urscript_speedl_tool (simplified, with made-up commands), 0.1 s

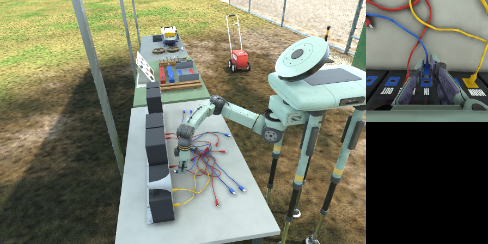R -73 924 993, -16 99 -2, 14 0 -99, 15. Base. Camera 1808, -4 53 85, 100 7 0

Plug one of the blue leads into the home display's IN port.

speedl(in_tool([0.002, -0.004, 0.006, 0.00, 0.00, 0.00]), a=5)
rq_move(237)
set_base([0.000, 0.000, 0.00])
